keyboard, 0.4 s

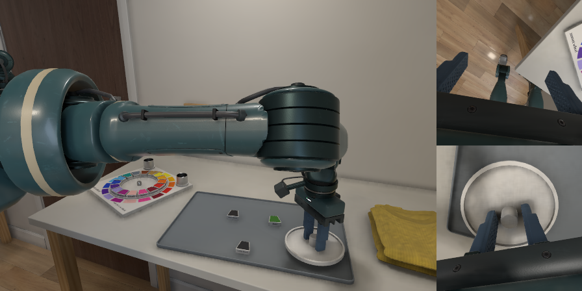R 211 415 548, 0 100 0, -31 0 95, 34. L -613 229 836, 0 100 0, 100 0 3, 110. Base. Camera 450, -1 32 95, 100 2 0

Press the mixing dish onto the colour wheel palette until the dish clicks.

R> x16
